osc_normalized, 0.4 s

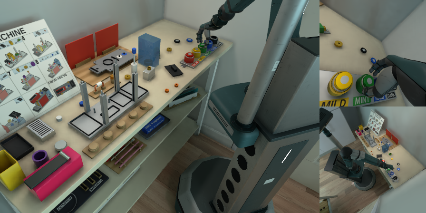R 527 30 896, 1 0 -100, 100 3 1, 47, tips 15 16 125, 24 78 125, 6 78 126. Base. Camera -496 670 1471, 69 -29 -66, -33 -94 7

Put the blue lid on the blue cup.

[0.370, 0.032, 0.103, 0.000, 0.000, 0.000, -0.06, 0.000, 0.000, 0.000, 0.000, 0.000, 0.000, 0.000, 0.000, 0.000, 0.000, 0.000, 0.000]
